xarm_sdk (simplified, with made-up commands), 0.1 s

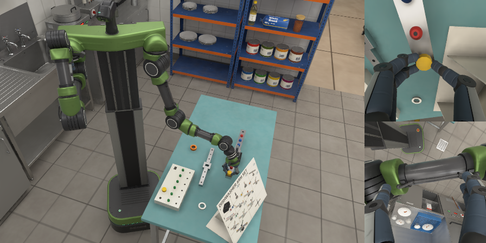R 253 -201 1659, 0 0 -100, 100 0 0, 126, tips 0 -75 146, 12 74 147, -12 74 147. L 409 639 951, -1 0 -100, 76 64 -1, 20, tips 0 18 144, 12 -19 146, -12 -18 146. Base. Camera 1488 93 2451, -72 15 -68, 17 98 3
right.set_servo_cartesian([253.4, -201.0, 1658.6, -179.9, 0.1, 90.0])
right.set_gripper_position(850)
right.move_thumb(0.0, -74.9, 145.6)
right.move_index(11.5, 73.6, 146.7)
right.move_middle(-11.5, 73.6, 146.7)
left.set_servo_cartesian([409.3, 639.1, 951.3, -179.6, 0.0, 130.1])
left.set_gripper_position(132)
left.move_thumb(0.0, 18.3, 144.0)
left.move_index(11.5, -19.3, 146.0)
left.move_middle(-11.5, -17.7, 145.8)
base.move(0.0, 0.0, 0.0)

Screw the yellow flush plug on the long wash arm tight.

right.set_servo_cartesian([253.2, -201.3, 1658.6, -179.9, 0.1, 90.0])
left.set_servo_cartesian([408.3, 640.6, 951.2, -179.6, -0.1, 130.1])
left.set_gripper_position(31)
left.move_thumb(0.0, 2.2, 138.0)
left.move_index(11.5, -4.8, 140.4)
left.move_middle(-11.5, -4.9, 140.9)
base.move(0.0, 0.3, 0.0)
